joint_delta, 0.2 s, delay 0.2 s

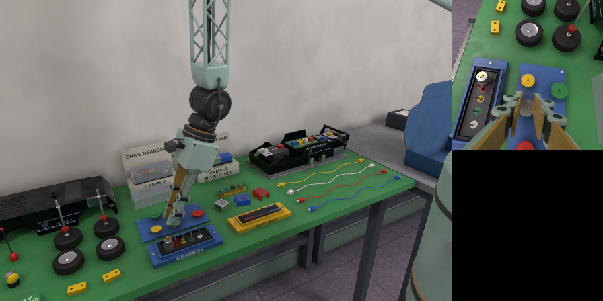R joints -31 55 121 113 22 9, 574 469 846, 0 41 -91, 100 -1 0, 22. Torso joints 262. Camera -132 631 1362, 82 -40 -41, -45 -89 -4

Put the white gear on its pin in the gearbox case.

R500502500508501493500
